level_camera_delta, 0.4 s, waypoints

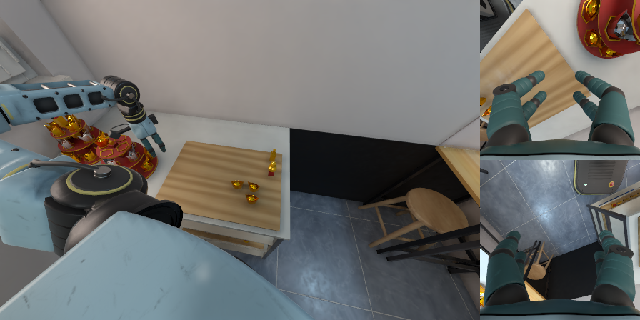R 444 333 -90, 0 100 1, -81 0 59, 112, tips 19 -66 131, 19 66 131, -19 66 131, -19 -66 131. L -321 444 409, -1 100 1, -66 -2 75, 43, tips 19 30 131, 19 -30 131, -19 -30 131, -19 30 131. Base. Head 36 52. Camera 1395, 0 79 62, 100 0 0

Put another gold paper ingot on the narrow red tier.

R500500500500500500500t500500500i500500500m500500500r500500500 L661544464499545499499i500500500m500500500r500500500 B500500500 E500500
